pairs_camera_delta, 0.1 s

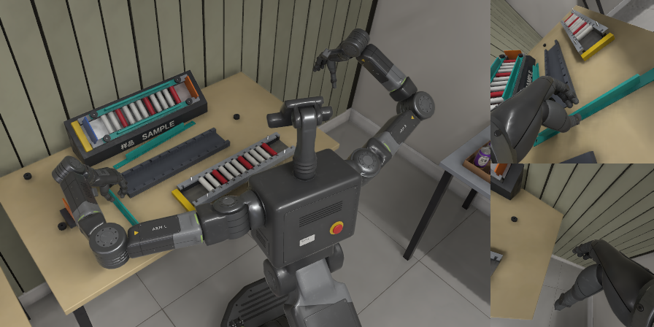R 296 -321 1725, -3 70 71, -46 -64 62, 96, tips 15 -12 123, 21 106 124, 4 106 125, -13 107 122, -28 104 102. L -434 109 1566, 2 67 74, -75 50 -43, 18, tips 15 -30 125, 24 -63 125, 6 -63 125, -10 -40 66, -21 -39 60. Base. Camera 1260, 3 -70 -71

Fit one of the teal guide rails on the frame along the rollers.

R: position x=+0 y=+0 z=+0 rotation rx=-0.1 ry=+0.0 rz=+0.0 thumb thumb_x=+0 thumb_y=+0 thumb_z=+0 | L: position x=+0 y=+2 z=+3 grip=+1 thumb thumb_x=+0 thumb_y=+0 thumb_z=-1 index index_x=+0 index_y=+0 index_z=+0 middle middle_x=+0 middle_y=+0 middle_z=-1 ring ring_x=+0 ring_y=+0 ring_z=+0 little little_x=+0 little_y=+0 little_z=+0 | base forward=+0 left=+0 turn_left=+0.0
